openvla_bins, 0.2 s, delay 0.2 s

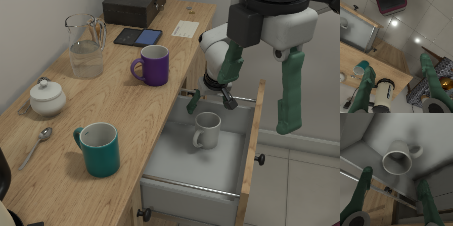R 116 -22 1128, -8 55 83, -97 15 -20, 100. L 106 -21 460, 0 78 63, 49 55 -68, 100. Camera 1421, 0 -78 -63

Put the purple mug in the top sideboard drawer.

124 98 105 118 144 139 255 128 128 128 128 128 128 255
